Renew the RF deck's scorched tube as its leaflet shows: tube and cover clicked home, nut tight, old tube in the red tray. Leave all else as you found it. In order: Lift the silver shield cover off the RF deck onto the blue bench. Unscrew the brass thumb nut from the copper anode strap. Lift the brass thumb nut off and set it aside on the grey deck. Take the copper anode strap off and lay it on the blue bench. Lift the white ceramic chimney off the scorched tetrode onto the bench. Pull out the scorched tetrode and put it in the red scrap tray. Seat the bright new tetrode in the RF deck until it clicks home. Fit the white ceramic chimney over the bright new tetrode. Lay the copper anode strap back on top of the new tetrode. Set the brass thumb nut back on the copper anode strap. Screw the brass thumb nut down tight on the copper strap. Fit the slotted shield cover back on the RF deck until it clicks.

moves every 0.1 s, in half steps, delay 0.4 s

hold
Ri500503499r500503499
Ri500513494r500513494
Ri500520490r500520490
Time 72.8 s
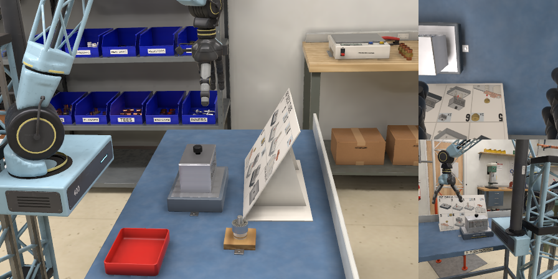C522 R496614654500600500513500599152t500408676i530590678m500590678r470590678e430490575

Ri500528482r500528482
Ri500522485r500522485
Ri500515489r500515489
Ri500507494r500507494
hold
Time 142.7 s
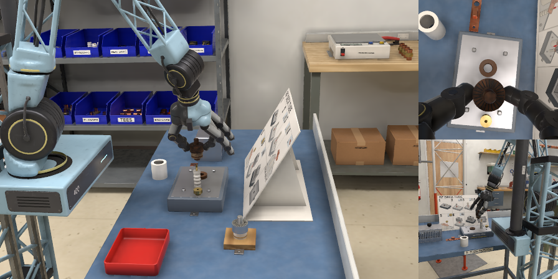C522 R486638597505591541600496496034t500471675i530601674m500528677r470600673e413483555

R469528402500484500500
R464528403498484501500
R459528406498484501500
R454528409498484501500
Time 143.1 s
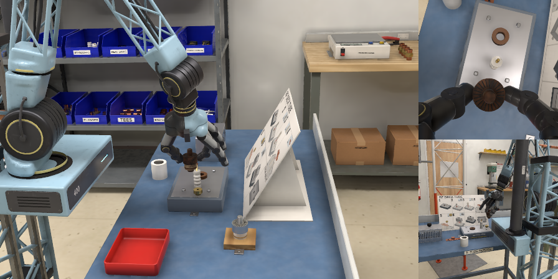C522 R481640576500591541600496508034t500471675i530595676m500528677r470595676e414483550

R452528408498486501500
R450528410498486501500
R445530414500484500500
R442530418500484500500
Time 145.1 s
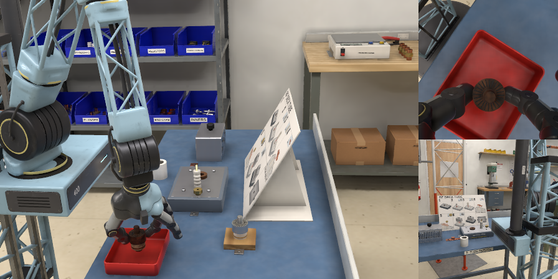C522 R451667520487592538592497539034t500471675i530594676m500528677r470595676e437494523

hold
Rt500523492m500464485
Rt500508498m500487497
R500500500500502500500t500499500m500500501
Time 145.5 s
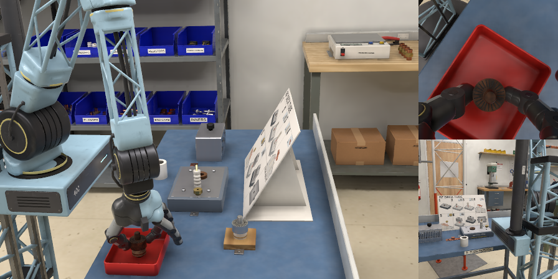C522 R451670519487592538592496539034t500471675i530594676m500528677r470595676e439496521

R500498500m500501500
R499492502500500500500t500499500
R499470502m500500499
R504446501t500497500i500504498m500501500r500504498
R518438503497504497500t500493500i500512494m500506500r500512494
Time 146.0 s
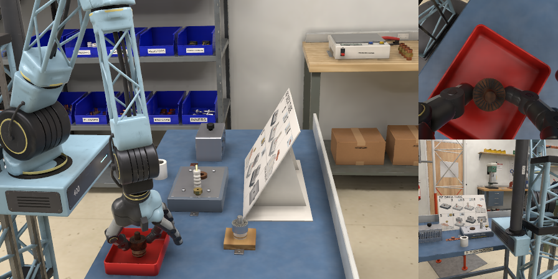C522 R451670519488592538592496539037t500469675i530594676m500530678r470595676e439496521

R537446508492508498500t500491500i500516491m500508500r500518490
R562466517490514497500i500521488r500518489
R583484523486520496500i500514491r500515490
R597496524484522498500i500511492r500512490
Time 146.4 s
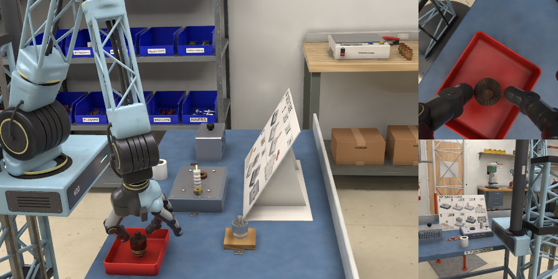C522 R451662520488592538592496539040t500467676i530596675m500531678r470597676e433492525

R600498527482522497500i500508494r500508493
R600498527480524497500r500505495
R601498525481524495500r500503497
R603498526481524495500i500502499
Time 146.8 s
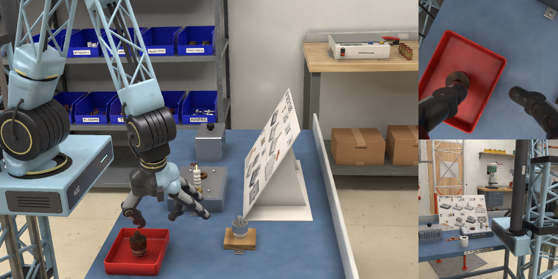C522 R466656523494595530596497528055t500460676i530617663m500538678r470617663e426488534

R603498526483524495500e540514552
R601498525483522495500r500501500e542518557
R597502524482522497500e544520558
R584510521484518498500
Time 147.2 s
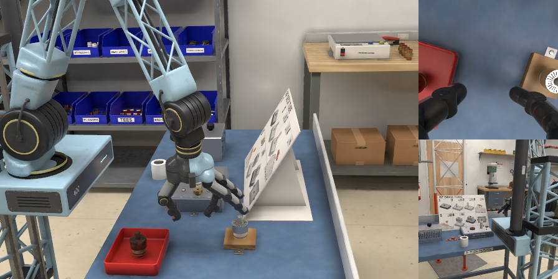C522 R488655528500599517599498511056t500459676i530624658m500539678r470624657e432489542

R564516515486514498500
R535512509492508498500
hold
R499500498
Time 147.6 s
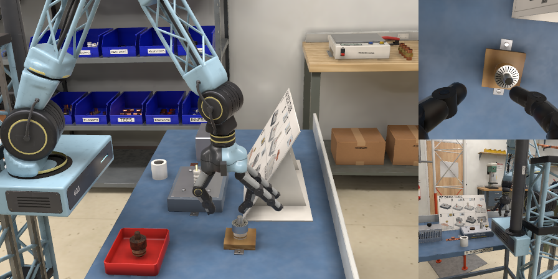C522 R509656533503600505600498495056t500459676i530624658m500539678r470625656e441493553

hold
R498506499t500501500m500499500
R496526499t500505500m500495500
R495548496
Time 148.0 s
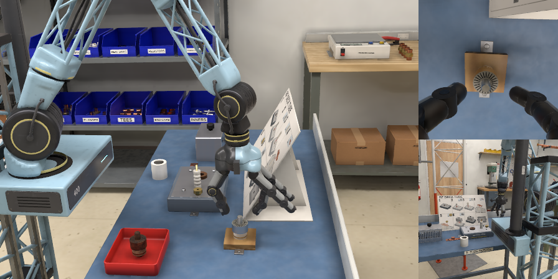C522 R515657535503600500599497490056t500459676i530624658m500539678r470625657e447496559

R499550498m500495500
R498538499t500504500m500495500
R498520499t500504500m500495500
R500510500t500504500m500496500
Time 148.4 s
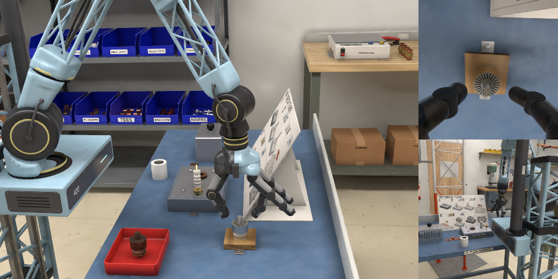C522 R515661535504600500599496490052t500461676i530624658m500536678r470625657e449497559

Rt500504500m500496500
R500500500t500504500m500495500
Rt500504499m500493498
Rt500516495i500498502m500475491r500496503
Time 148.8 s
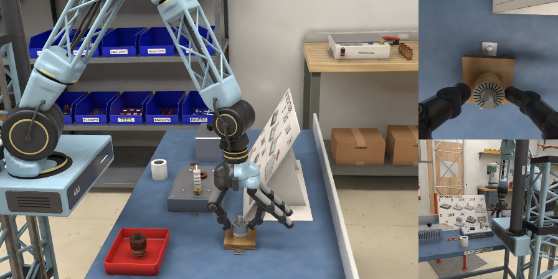C522 R514668535503600500599497490041t500466676i530624658m500531678r470625657e455501557

Rt500527490i500494505m500460482r500493506
Rt500530488i500490508m500456478r500493506
R500498500t500531487i500491507m500456478r500492506
R500484500t500531488i500492506r500492506
R500466500i500492505r500492506
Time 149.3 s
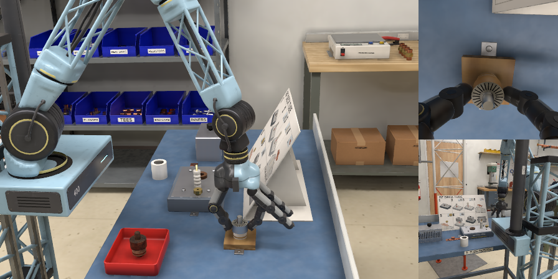C522 R515669535504600500599496490035t500469675i530623659m500527677r470622659e455501557

R499450502t500530488i500492505r500492505
R496438505i500493504r500492505
R493418517i500492504r500493504
R488400528i500493504r500493504
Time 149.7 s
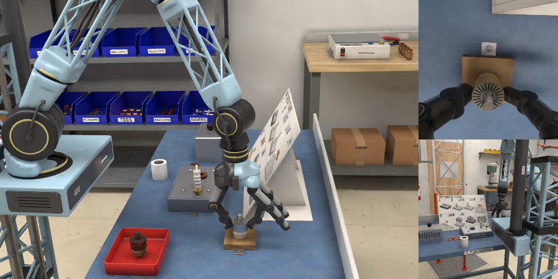C522 R515666535504600500599496490034t500470675i530612667m500527677r470613666e454500557

R486394536i500493503r500494503
R488398538i500494503r500495503
R486412542
R481432553i500497501r500497501
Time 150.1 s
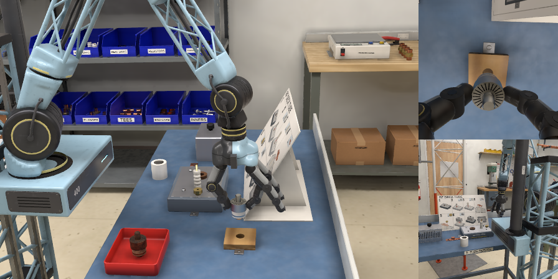C522 R514651537504600500599496490034t500470675i530603673m500527677r470605672e443494559

R474468574
R467500592
R464518602499500502500r500497501
R464522602
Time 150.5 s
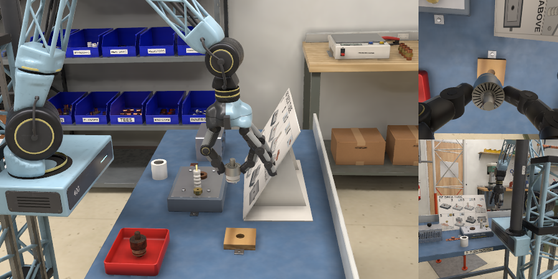C522 R510631546504600500599496490034t500470675i530596676m500527677r470599675e423486559

R464524602e494500529
R464524600
R462524602
R463526600
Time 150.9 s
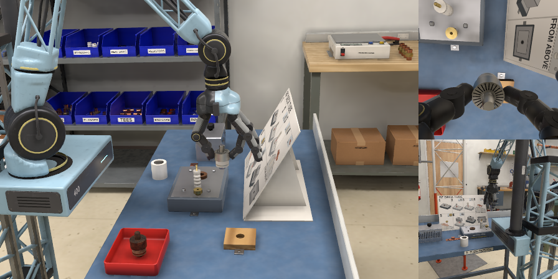C522 R504631565504600499599496490034t500470675i530594676m500527677r470596676e416484561

R465534596
R467546592
R469560585
R474566572502500501500
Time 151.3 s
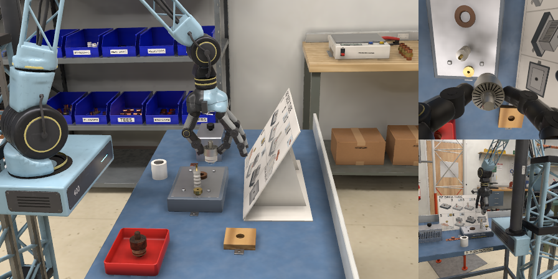C522 R496636587504600499599496490034t500470675i530594676m500527677r470594676e415484568

R484554543
R493536517
R498516501
R500506500
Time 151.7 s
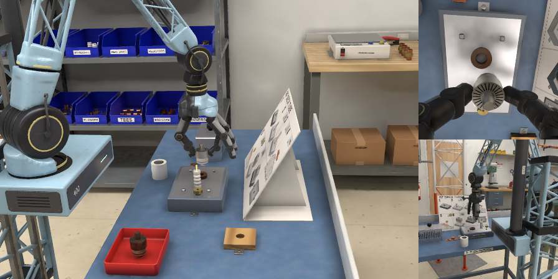C522 R489647607503600499599497490034t500470675i530594676m500527677r470594676e419487578

hold
hold
R502500501
R501504502
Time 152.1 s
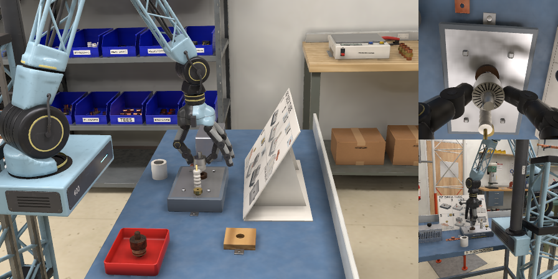C522 R487654611503600500599497490034t500470675i530594676m500527677r470594676e424490584

R501508502
R500512500
R500514500498500499500
R500516500
R500514500
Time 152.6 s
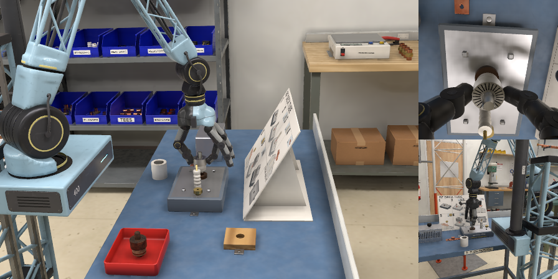C522 R488655611503600500599497490034t500470675i530594676m500527677r470594676e425491584

R501514498
R500514500
R500518500
hold
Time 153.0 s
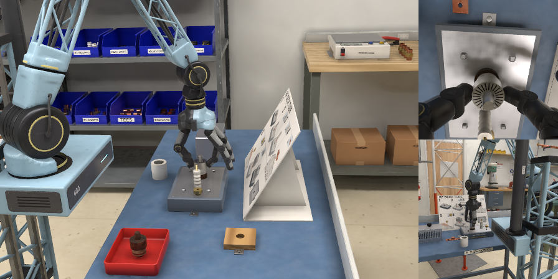C522 R488658611503600499599497490034t500470675i530594676m500527677r470594676e427492587

hold
R502508501
R502500501
R502496501
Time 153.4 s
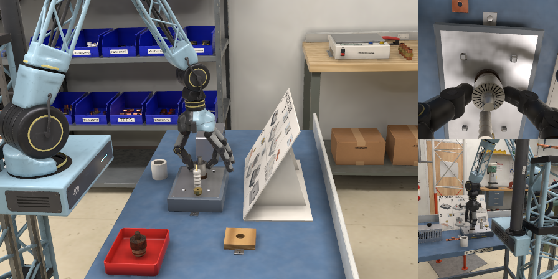C522 R487659611503600499599497490034t500470675i530594676m500527677r470594676e428493587

R502494501
hold
hold
R502498501t500516495m500476492
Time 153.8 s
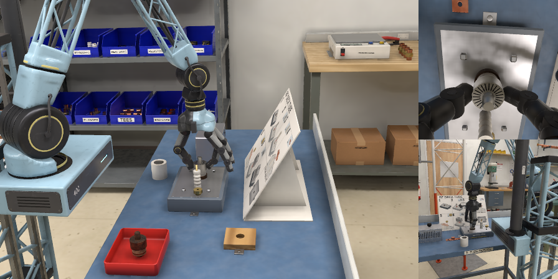C522 R487659611503600499599497490034t500470675i530594676m500527677r470594676e427493587

Rt500501500m500499500
R502496501t500499500m500501500
R500490500
R500466500t500500499
R495444503500498500500m500501500
R479442515500490500500t500496500i500502499m500505500r500502499
R459458530499482502500t500491500i500515492m500509500r500515492
R440490544499476502500t500488501i500520489m500512501r500517491
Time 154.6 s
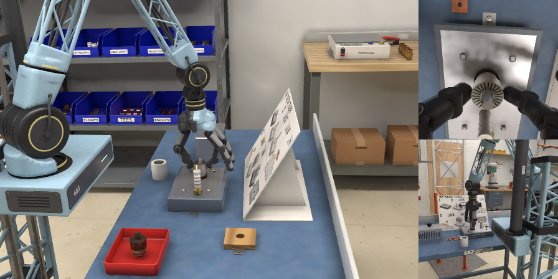C522 R488658611503600499599497490039t500467676i530594676m500529678r470594676e427492587

R430518551500472500500t500489501i500517490m500511501r500517490
R422536558500468500500i500514490m500508500r500515489e488506530
R418540558501466502500i500512491r500514490e490508537
R415540560501464502500e494510538
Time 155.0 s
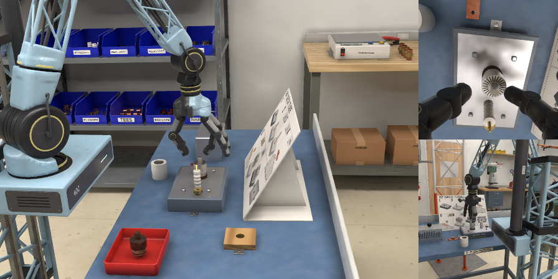C522 R483647614503600500600497497045t500464675i530598674m500533678r470598675e418487581

R420540557502466501500m500501500r500506495
R433538548502472501500i500502498
R449534534501480502500
R474520518
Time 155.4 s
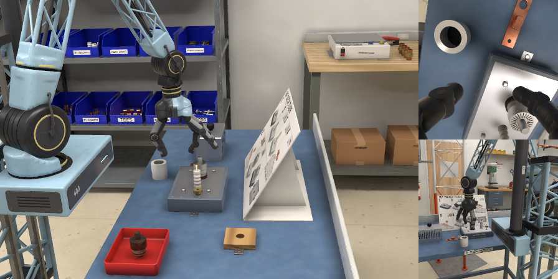C522 R467653626503600500598497520066t500454676i530619662m500544678r470619662e414488586

R492508506502498501500
hold
hold
R502518501t500502500m500498500
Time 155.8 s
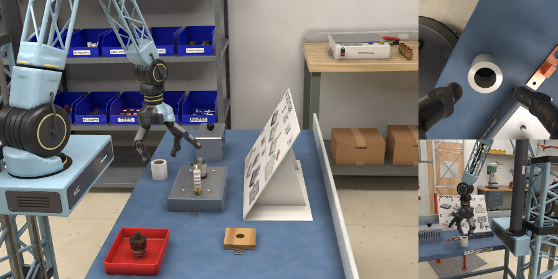C522 R453661637503600501592497540067t500454676i530624657m500545678r470624657e414491594

R499534502t500505500m500495500
R499536502
R500526500t500505500m500495500
R500516500t500505500m500495500
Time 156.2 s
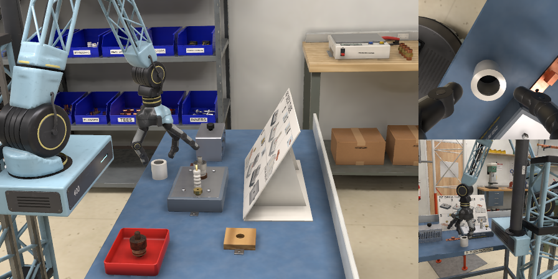C522 R452662638503600501591497541067t500454676i530625657m500545678r470624657e414491595

R500508500t500505500m500495500
R500502500t500506500m500495500
Rt500506500m500495500
Rt500506500m500499500
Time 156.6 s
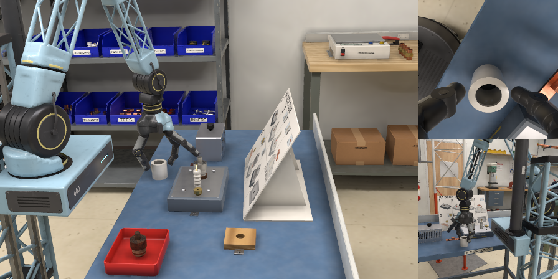C522 R452669638503600501591497541059t500458676i530625657m500540678r470624657e418495600

Rt500503499i500499501m500495499r500499501
R500498500t500508497i500494505m500486496r500495505
R500484500t500513496i500493506m500477494r500493506
R505468497t500514496i500493506m500477493r500493506
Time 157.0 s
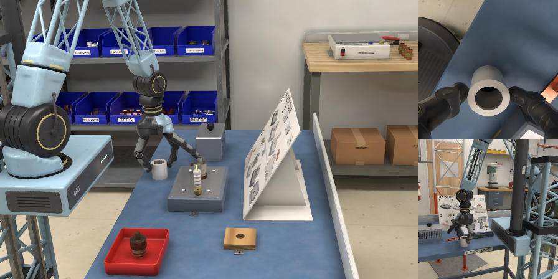C522 R452670638503600501591497541049t500463676i530625657m500535678r470624657e419495601

R522448481500508500500t500515496i500492506m500477493r500492506
R544436466500518500500i500492506m500477494r500492506
R560432454500526500500i500492506r500492506
R568434448498530501500i500492505r500492505
R573438445498532501500i500492505r500492505
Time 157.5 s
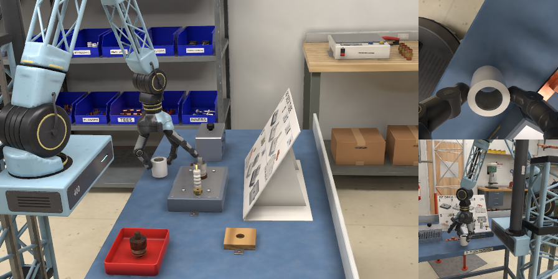C522 R452667638503600502591497541046t500465676i530619662m500534678r470618662e417493598

R575438446498530499500i500492505r500493504
R572438447500530500500i500492504r500493504
R570444449500530500500
R568466450498528499500i500496502r500495502
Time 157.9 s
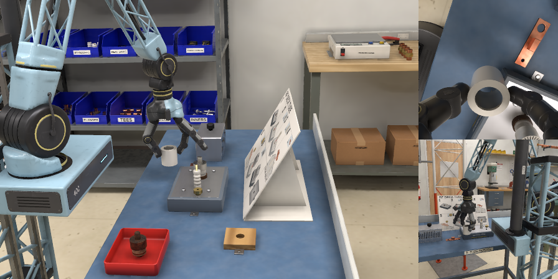C522 R464653629503600501597497524045t500465676i530610669m500534678r470610669e413488585

R560494456498526499500i500495502
R538524473498516499500r500497501
R515540490r500496502
R501530498
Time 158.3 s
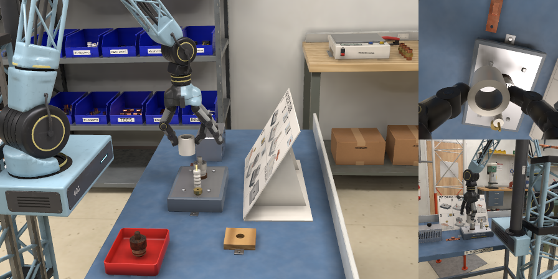C522 R479640617502600501600498502045t500465676i530600674m500534678r470601674e411485576

hold
hold
hold
R500502500
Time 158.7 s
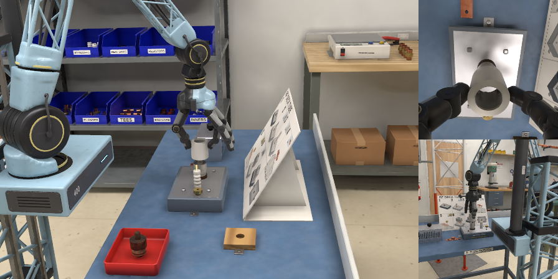C522 R488643611502600500599498489045t500465676i530595676m500534678r470597675e417487578

R500506500
R500510500499500498500
R500518500
R500530500500500500500
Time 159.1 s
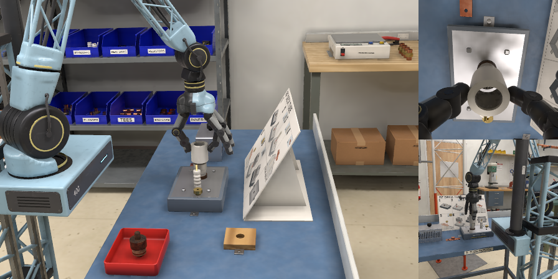C522 R487645611503600500599497490045t500465676i530595676m500534678r470595677e418487579

R500540500
R500544500
R498544499
R500534500
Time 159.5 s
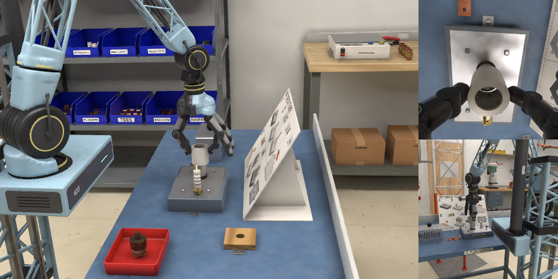C522 R488647611504600499599496490045t500465676i530595676m500534678r470594677e419488581

R500522500
R500508500
hold
hold
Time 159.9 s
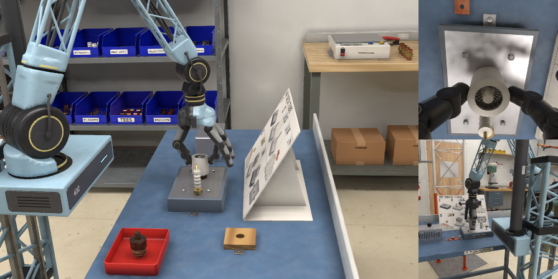C522 R487656611503600499599497490045t500465676i530595676m500534678r470594677e426491586

Rt500511497m500483495
Rt500504499m500494499
R502496501t500499500m500500501
R500490500m500501500
R500468500
R499446502t500499500m500501500
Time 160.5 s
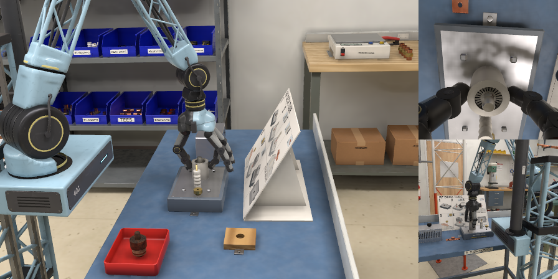C522 R487659611503600499599497490046t500465676i530595676m500533678r470594677e428493587

R496452514t500497500m500503500
R492476529500500500500t500495500i500510495m500505500r500510495e478494506
R488510559i500519489r500517491
R481534584499500498500i500520488r500523486
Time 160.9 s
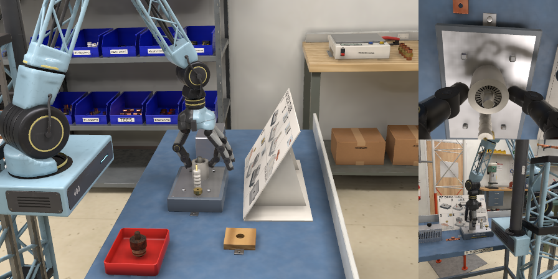C522 R488656611503600499599497490049t500463676i530595676m500535678r470594677e426491585

R479550592i500519487r500519487
R477556591501500496500i500513491r500512491
R478556589i500509493r500508493
R478556587
